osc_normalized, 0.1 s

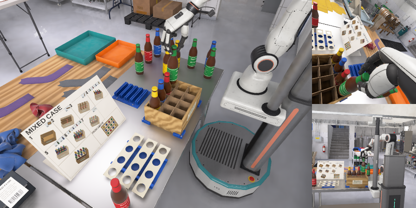R 485 202 347, 0 1 -100, 71 70 1, 20, tips 21 47 176, 33 88 178, 8 88 178, -15 61 79, -31 59 72. Base. Camera 137 1034 859, 34 -61 -71, -88 -48 0

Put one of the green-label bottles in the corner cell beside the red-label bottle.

[0.002, -0.001, -0.004, 0.000, 0.000, 0.000, 0.92, 0.000, 0.000, 0.000, 0.000, 0.000, 0.000, 0.000, 0.000, 0.000, 0.000, 0.000, 0.000, 0.000, 0.000, 0.000, 0.000, 0.000, 0.000]
